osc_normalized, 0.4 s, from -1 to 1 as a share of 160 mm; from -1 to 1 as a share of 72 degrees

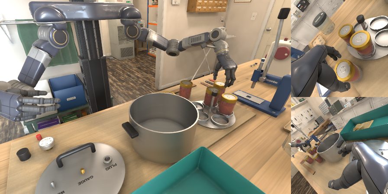R 456 -300 204, -25 91 -34, 96 27 0, 80, tips 15 -1 124, 24 94 125, 6 95 125, -10 40 66, -21 39 60. L 568 463 116, -1 0 -100, -97 26 1, 74, tips 15 -2 124, 24 -91 125, 6 -91 125, -10 -40 66, -21 -39 59. Base. Camera 966 -279 450, -72 48 -50, 55 83 0

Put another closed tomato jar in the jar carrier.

[0.000, -0.002, -0.001, 0.000, 0.000, 0.000, -0.67, 0.000, 0.000, 0.000, 0.000, 0.000, 0.000, 0.000, 0.000, 0.000, 0.000, 0.000, 0.000, 0.000, 0.000, 0.000, 0.000, 0.000, -0.086, 0.000, 0.000, 0.000, 0.07, 0.001, -0.105, 0.000, 0.000, 0.083, 0.000, 0.000, 0.106, 0.000, 0.000, 0.000, 0.000, 0.000, 0.000, 0.000, 0.000, 0.000, 0.000]
